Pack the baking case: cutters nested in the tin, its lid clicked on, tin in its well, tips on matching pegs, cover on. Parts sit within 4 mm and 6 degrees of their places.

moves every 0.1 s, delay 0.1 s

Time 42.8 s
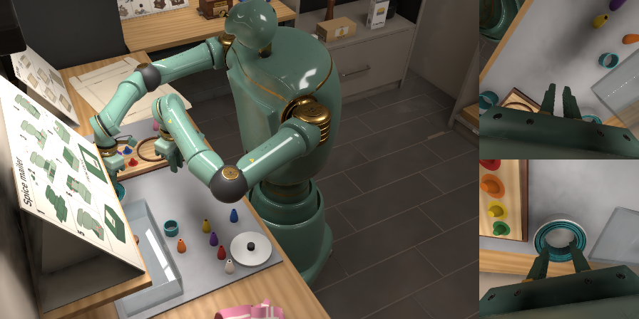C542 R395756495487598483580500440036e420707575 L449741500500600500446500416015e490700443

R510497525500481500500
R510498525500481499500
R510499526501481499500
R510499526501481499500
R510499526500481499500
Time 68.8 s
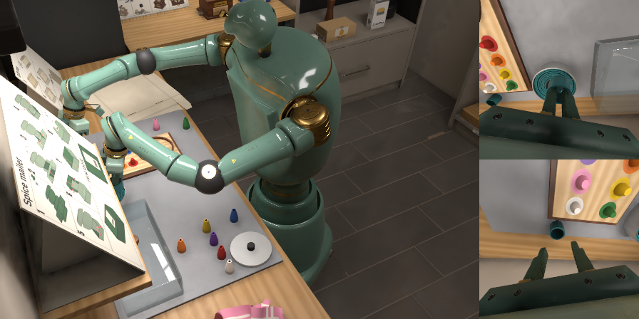C542 R357754535477594475573500432046e414710605 L401751492481598498511500401011e476715466

L486507500
hold
L498501499
hold
hold
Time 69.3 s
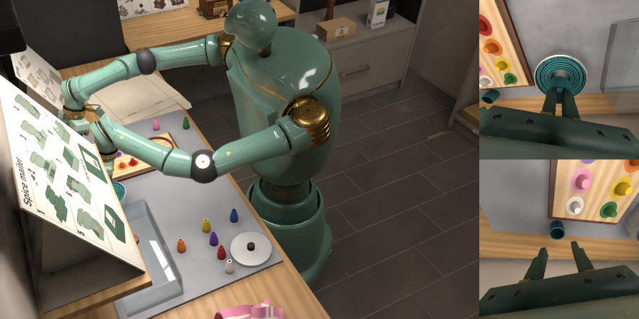C542 R357754534476594475573500431046e414710606 L394755493480598498511500401011e473714473

hold
hold
Le500492495
Le500480490
Le500475490
L502499500e500475492
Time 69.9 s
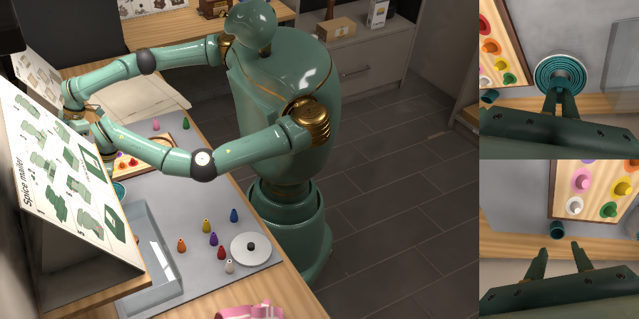C542 R357754534476594475573500432046e414710606 L394755493479598497511500401011e473710471

R501499501 Le500474494
Le500473498
Le499474501
Le499475504
L501499500e499476506
